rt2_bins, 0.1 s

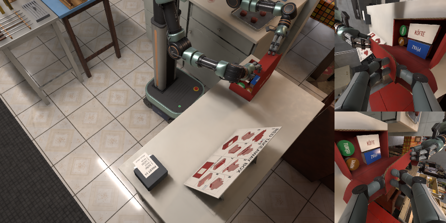R 576 -99 1048, 23 81 -53, -2 55 83, 1, tips 0 -11 146, 12 9 146, -12 6 144. L 578 69 1049, 22 -82 -52, 3 54 -84, 1, tips 0 11 146, 12 -9 147, -12 -6 145. Base. Camera 724 -1009 2024, -31 38 -87, 77 64 1

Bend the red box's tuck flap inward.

0 128 128 126 123 114 140 255 128 128 128 128 128 128 128 128 128 128 128 126 133 113 117 255 128 128 128 128 128 128 128 128 128 128 128 128
